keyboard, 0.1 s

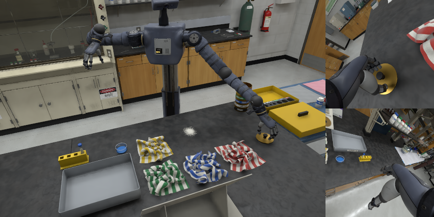R -455 447 1303, 0 100 0, -48 0 -88, 96, tips 15 -12 123, 21 106 124, 4 106 125, -13 107 122, -28 104 102. L 597 867 1032, 0 100 -1, -61 1 79, 52, tips 15 -13 124, 21 -80 125, 4 -80 125, -13 -81 121, -28 -83 109. Base. Camera 899, -3 52 85, 100 5 0

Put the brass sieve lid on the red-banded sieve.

L> x10
